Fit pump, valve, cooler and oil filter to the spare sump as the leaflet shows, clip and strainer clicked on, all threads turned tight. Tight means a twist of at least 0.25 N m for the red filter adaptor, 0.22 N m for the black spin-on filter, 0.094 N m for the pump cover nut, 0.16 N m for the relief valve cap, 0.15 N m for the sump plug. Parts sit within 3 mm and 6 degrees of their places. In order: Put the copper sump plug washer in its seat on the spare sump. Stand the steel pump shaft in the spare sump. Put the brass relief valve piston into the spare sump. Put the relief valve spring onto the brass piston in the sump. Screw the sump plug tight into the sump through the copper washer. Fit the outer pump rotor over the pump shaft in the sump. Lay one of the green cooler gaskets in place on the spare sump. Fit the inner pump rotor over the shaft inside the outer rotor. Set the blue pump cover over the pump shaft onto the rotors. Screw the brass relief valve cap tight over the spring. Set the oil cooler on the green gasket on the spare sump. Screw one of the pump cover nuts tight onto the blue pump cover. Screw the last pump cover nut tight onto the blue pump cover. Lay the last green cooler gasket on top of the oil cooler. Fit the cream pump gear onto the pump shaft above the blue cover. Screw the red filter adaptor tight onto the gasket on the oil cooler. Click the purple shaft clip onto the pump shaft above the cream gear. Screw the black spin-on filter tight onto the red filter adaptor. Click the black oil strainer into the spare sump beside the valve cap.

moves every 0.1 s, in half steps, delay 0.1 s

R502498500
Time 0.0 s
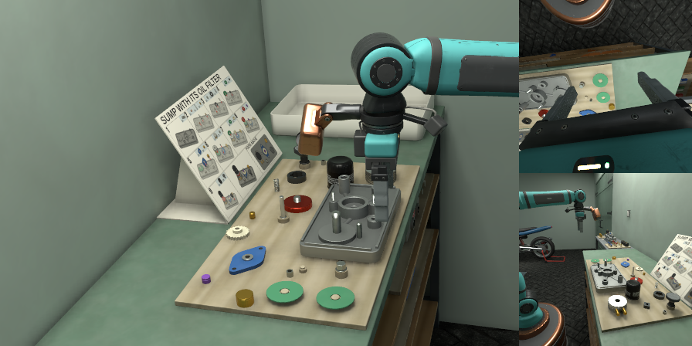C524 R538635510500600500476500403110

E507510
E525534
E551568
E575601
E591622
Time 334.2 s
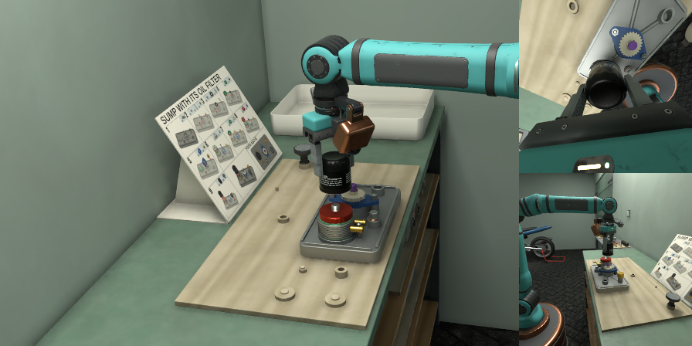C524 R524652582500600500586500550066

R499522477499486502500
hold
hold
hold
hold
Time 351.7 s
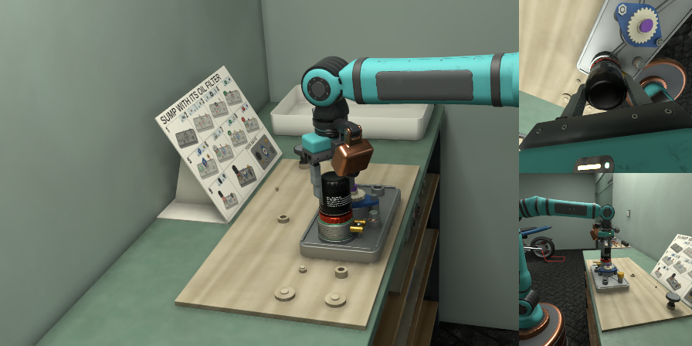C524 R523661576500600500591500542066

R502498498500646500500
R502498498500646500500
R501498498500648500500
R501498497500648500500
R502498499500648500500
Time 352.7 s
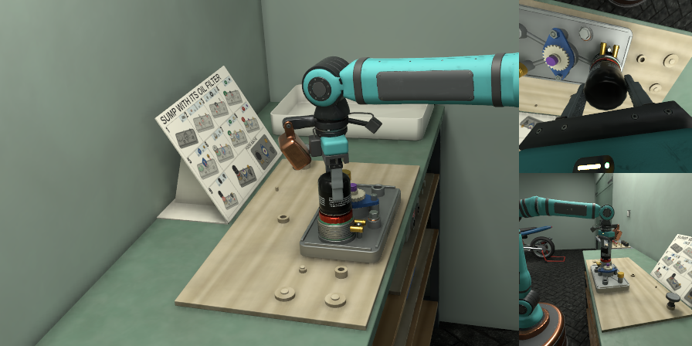C524 R523661576500600500496500400066

R500498500500648500500
R500498500500646500500
R500498500500646500500
R500498500500646500500
R500498500500648500500
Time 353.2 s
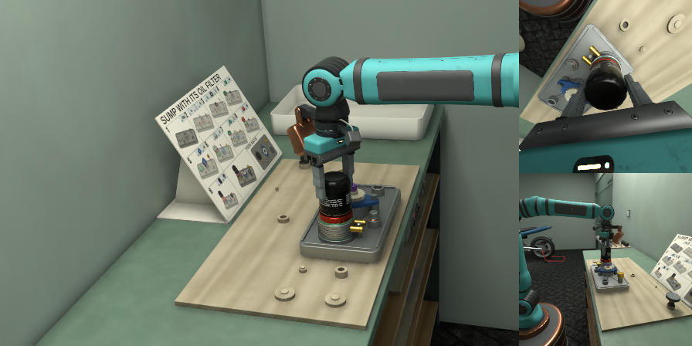C524 R523661576500600500421500439066

R500498500500648500500
R502498500500648500500
R502498500500646500500
R502498500500646500500
R502498499500646500500
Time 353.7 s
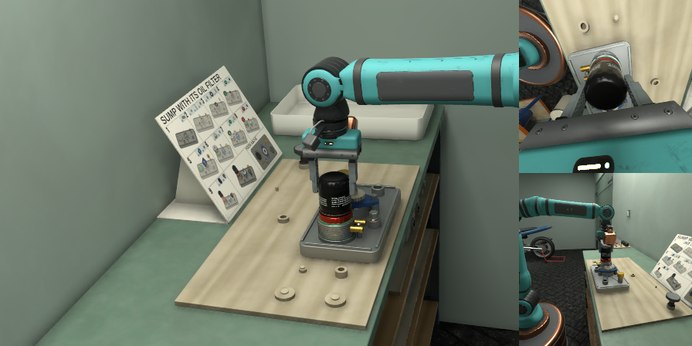C524 R523661576500600500409500541066

R502498499500648500500
R503498500500648500500
R503498499500648500500
R503498499500640500500
R502498500500604500500
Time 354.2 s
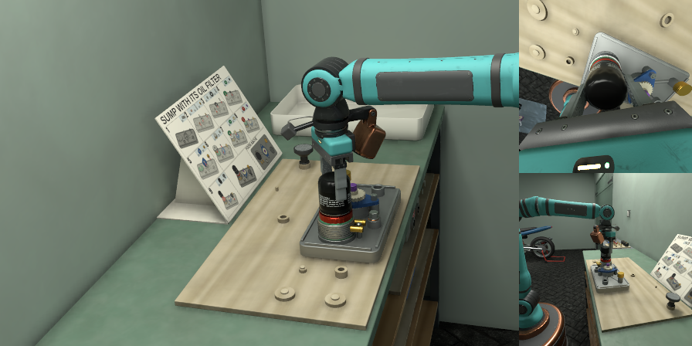C524 R523661576500600500483500599066

hold
hold
hold
hold
hold
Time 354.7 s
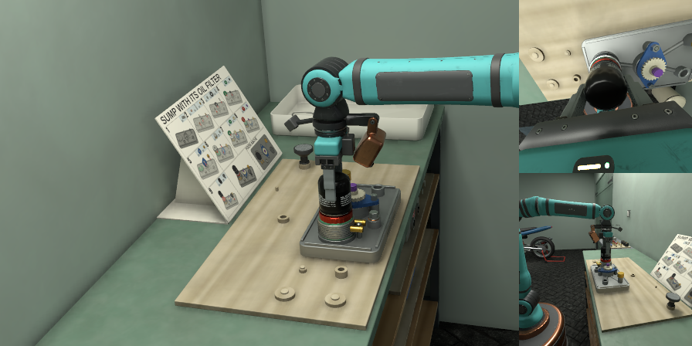C524 R523661576500600500528500596066

R502498499500458500510
R502498499500414500500
R501498498500376500500
R502498498500360500500
R502498498500356500500
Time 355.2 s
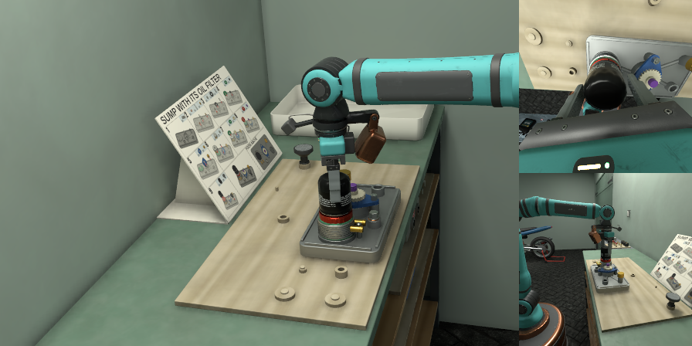C524 R523661576500600500504500600076

R502498499500354500500
R503496499500354500500
R501496498500354500500
R501496499501354501500
R502498499501354502500
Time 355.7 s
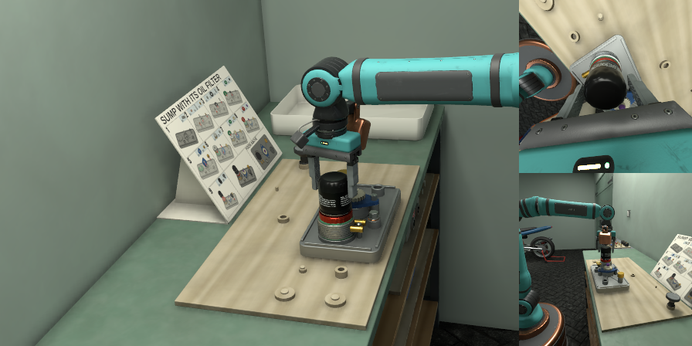C524 R523661576500600500415500553076

R502498499501354502500
R502498498500354500500
R502498498500354500500
R502498498500354500500
R503498499500354500500
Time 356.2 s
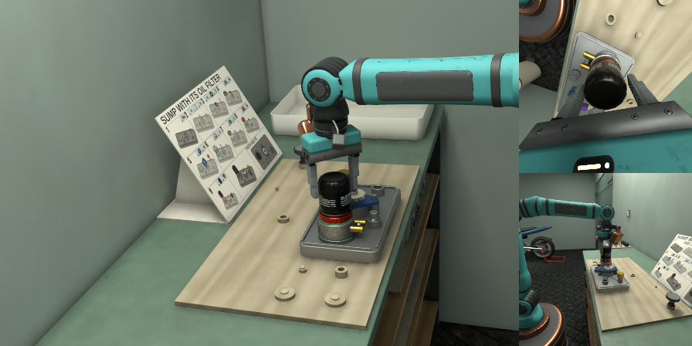C524 R523661576500600500408500460076

R503498499500354500500
R501498499500352500500
R502498499500352500500
R501498497500354500500
R502498498500354500500
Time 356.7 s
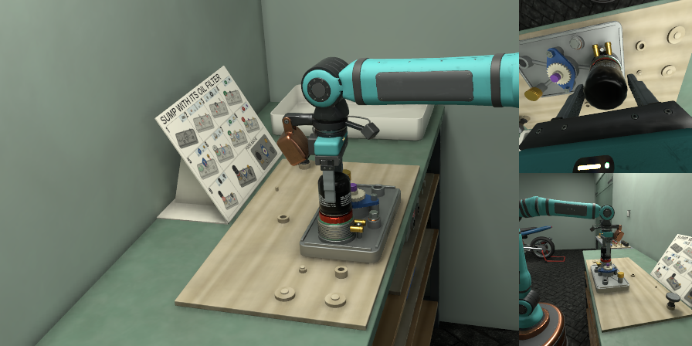C524 R523661576500600500482500402076

R502498498500354500500
R502496498500354500500
R503496499500354500500
R501496498500354500500
R500498500499354499500
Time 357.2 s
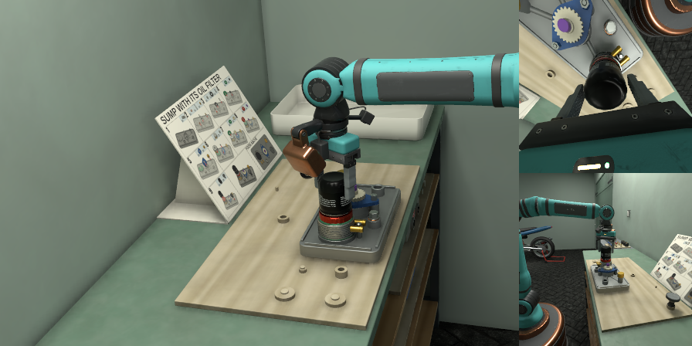C524 R523661576500600501571500430076

R500498500499354498500
R502498499500352500500
R502498500500352500500
R504498498500352500500
R502498498500360500500
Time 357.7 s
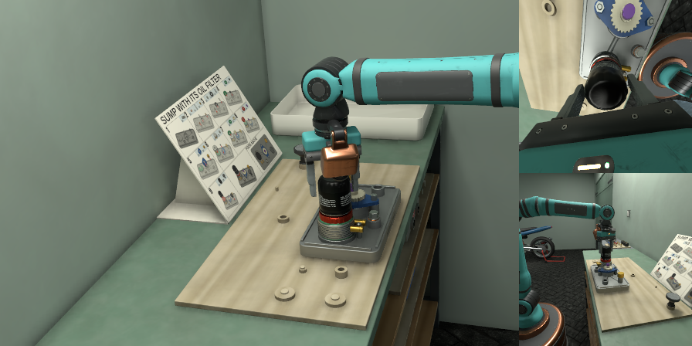C524 R523661576500600500598500519076

R501498498500398500500
R501498498500440500500
hold
hold
hold
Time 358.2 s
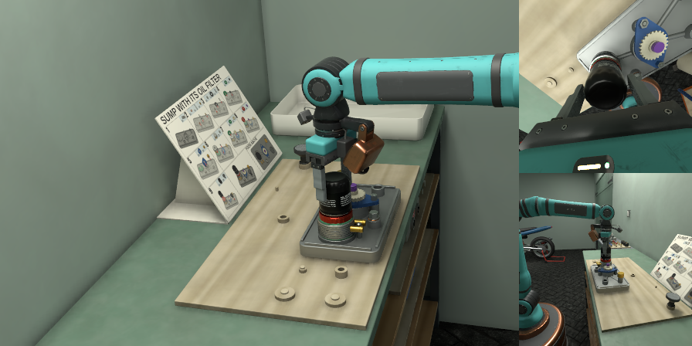C524 R523661576500600500567500574076

hold
R501498499500544500460
R501498499500586500460
R501498499500624500460
R501498498500640500490
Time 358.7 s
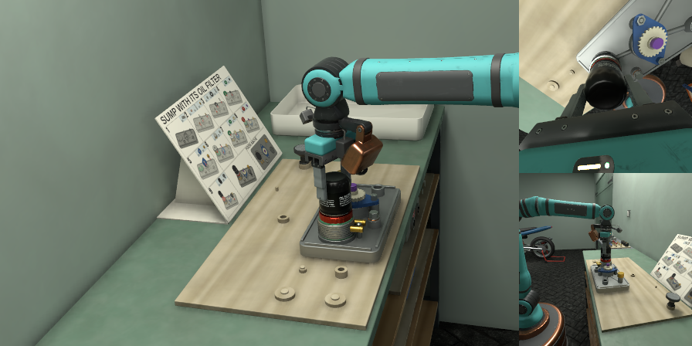C524 R523661576500600500577500563066

R501498498500644500490
R503498499500646500490
R502498498500646500500
R502498498500646500500
R501498498500646500500
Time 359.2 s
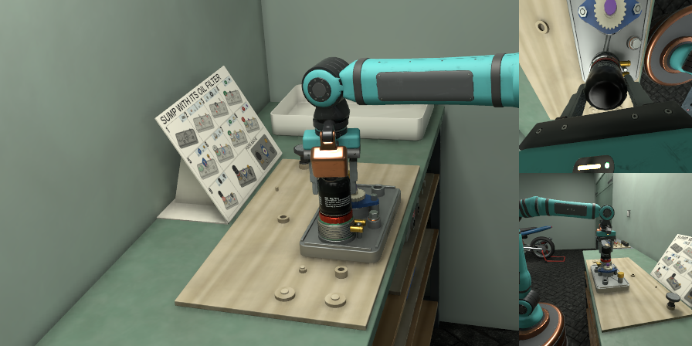C524 R523661576500600500597500475066

R502498499500646500500
R502498499500648500500
R501498499500648500500
R501498498500648500500
R501498498500646500500
